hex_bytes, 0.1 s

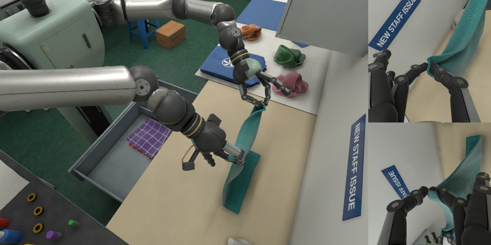R 116 484 223, 71 66 -25, -51 72 47, 0, tips 0 -11 143, 23 89 140, 0 7 143, -23 82 144. L 229 489 429, 40 52 -76, -84 53 -8, 0, tips 0 8 146, 23 -77 145, 0 -9 148, -23 -77 145. Base. Camera 1592, -4 81 59, 100 4 0

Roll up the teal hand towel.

8148847FB7DB7FC7FFFFF8008008008008008008008008008008008007C18787E97E47F87F9FFF800800800800800800800800800800800800800800800
